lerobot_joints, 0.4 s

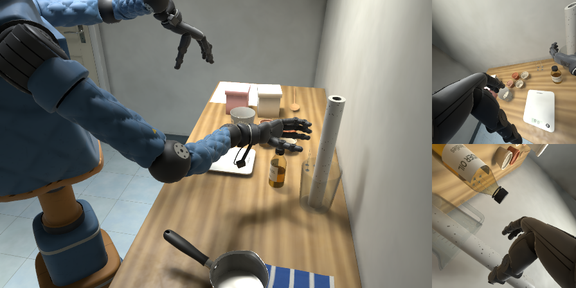R joints 39 30 -57 70 -48 -55 13, 662 -371 1122, 50 -86 -1, 86 50 -3, 84, tips 16 -3 124, 28 97 125, 6 97 125, -17 97 121. L joints 86 10 -77 98 50 -99 80, 498 -26 1301, 0 0 -100, -100 0 0, 96, tips 17 13 122, 29 -106 123, 6 -107 125, -18 -107 121. Torso joints 605. Camera -22 -943 1641, 47 71 -53, 83 -55 0
{"right_j1.pos": 38.6, "right_j2.pos": 29.6, "right_j3.pos": -56.6, "right_j4.pos": 70.3, "right_j5.pos": -48.4, "right_j6.pos": -55.2, "right_j7.pos": 12.9, "right_grip.pos": 87, "right_thumb_x.pos": 16.5, "right_thumb_y.pos": -3.5, "right_thumb_z.pos": 123.7, "right_index_x.pos": 28.2, "right_index_y.pos": 97.0, "right_index_z.pos": 125.1, "right_middle_x.pos": 5.6, "right_middle_y.pos": 96.7, "right_middle_z.pos": 125.0, "right_ring_x.pos": -17.1, "right_ring_y.pos": 96.9, "right_ring_z.pos": 121.2, "left_j1.pos": 85.7, "left_j2.pos": 10.4, "left_j3.pos": -76.7, "left_j4.pos": 98.2, "left_j5.pos": 49.8, "left_j6.pos": -98.6, "left_j7.pos": 79.7, "left_grip.pos": 100, "left_thumb_x.pos": 16.9, "left_thumb_y.pos": 12.6, "left_thumb_z.pos": 122.0, "left_index_x.pos": 29.1, "left_index_y.pos": -106.0, "left_index_z.pos": 123.5, "left_middle_x.pos": 5.6, "left_middle_y.pos": -106.9, "left_middle_z.pos": 124.6, "left_ring_x.pos": -18.0, "left_ring_y.pos": -107.0, "left_ring_z.pos": 121.0, "t1.pos": 605.1}

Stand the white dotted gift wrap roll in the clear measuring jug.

{"right_j1.pos": 36.7, "right_j2.pos": 29.3, "right_j3.pos": -56.3, "right_j4.pos": 83.1, "right_j5.pos": -45.0, "right_j6.pos": -64.5, "right_j7.pos": 3.4, "right_grip.pos": 87, "right_thumb_x.pos": 16.5, "right_thumb_y.pos": -3.2, "right_thumb_z.pos": 123.8, "right_index_x.pos": 28.2, "right_index_y.pos": 96.2, "right_index_z.pos": 125.0, "right_middle_x.pos": 5.6, "right_middle_y.pos": 96.6, "right_middle_z.pos": 124.9, "right_ring_x.pos": -16.8, "right_ring_y.pos": 97.3, "right_ring_z.pos": 121.1, "left_j1.pos": 85.7, "left_j2.pos": 10.3, "left_j3.pos": -76.7, "left_j4.pos": 98.1, "left_j5.pos": 49.8, "left_j6.pos": -98.5, "left_j7.pos": 79.7, "left_grip.pos": 100, "left_thumb_x.pos": 16.9, "left_thumb_y.pos": 12.6, "left_thumb_z.pos": 122.0, "left_index_x.pos": 29.1, "left_index_y.pos": -106.0, "left_index_z.pos": 123.5, "left_middle_x.pos": 5.6, "left_middle_y.pos": -106.9, "left_middle_z.pos": 124.6, "left_ring_x.pos": -18.0, "left_ring_y.pos": -107.0, "left_ring_z.pos": 121.0, "t1.pos": 605.0}
